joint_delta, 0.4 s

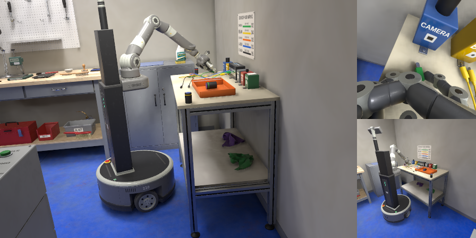R joints -38 43 -24 91 -45 26 143, 795 144 876, 62 -27 -74, -13 -96 24, 22, tips 0 -20 162, 30 -53 61, 0 25 178, -30 -54 60. Torso joints 661. Base. Camera -406 -2128 1274, 33 89 -30, 93 -37 -8

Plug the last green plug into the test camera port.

R508494509502501507480496t500504499i500501500m500500500r500501500 B500500500
